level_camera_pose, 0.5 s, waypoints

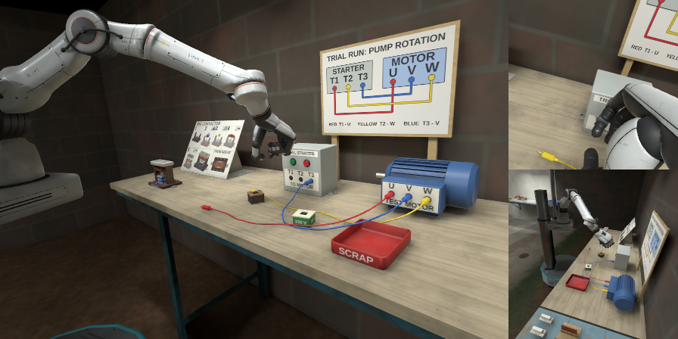R 27 186 949, -23 93 29, 80 1 60, 9, tips 24 45 155, 25 88 157, 9 62 106, -14 57 94, -31 56 84. Base. Camera 1111, -2 22 97, 100 8 0
R507546487477593529580501560009t500500500i500500500m500500500r500500500l500500500 B500500500

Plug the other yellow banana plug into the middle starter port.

R496572503478593530580500560009i501500500
